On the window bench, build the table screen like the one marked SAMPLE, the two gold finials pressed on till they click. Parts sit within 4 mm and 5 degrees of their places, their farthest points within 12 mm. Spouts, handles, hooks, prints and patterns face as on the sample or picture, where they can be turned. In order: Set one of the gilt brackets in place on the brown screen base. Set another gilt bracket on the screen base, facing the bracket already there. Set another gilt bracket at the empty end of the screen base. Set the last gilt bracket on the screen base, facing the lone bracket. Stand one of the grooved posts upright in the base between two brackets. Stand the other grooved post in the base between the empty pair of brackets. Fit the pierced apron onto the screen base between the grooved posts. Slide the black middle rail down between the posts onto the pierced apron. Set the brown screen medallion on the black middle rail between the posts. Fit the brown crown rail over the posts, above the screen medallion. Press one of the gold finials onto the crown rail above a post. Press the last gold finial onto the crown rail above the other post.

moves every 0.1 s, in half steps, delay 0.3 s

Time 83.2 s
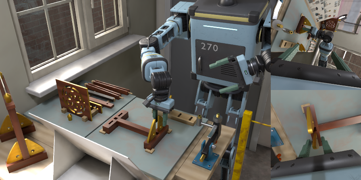C529 R521685501499600499416499555035e514624578 L575630499410540517461408508110e699629497

R509432526505450506500
R510436536506428508500
R512442541506414508500
R514450544508408509500
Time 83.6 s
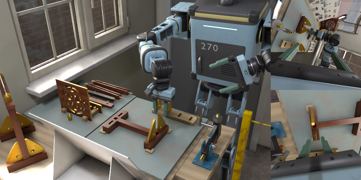C529 R522670505496600500407497537035e510617580 L575630499410540517461408508110e699629497

R513460546508406509500
R514474544508408507500e474476530
R514488544508408507500e475482528
R516502543508408509500
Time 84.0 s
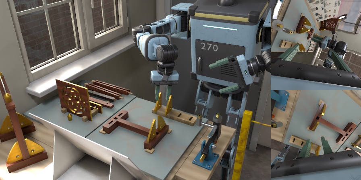C529 R525659514489599500405490470035e504610586 L575630499410540517461408508110e699629497

R516516545508406509500
R514522542506406508500
R514528542506408508500
R516532543508408509500
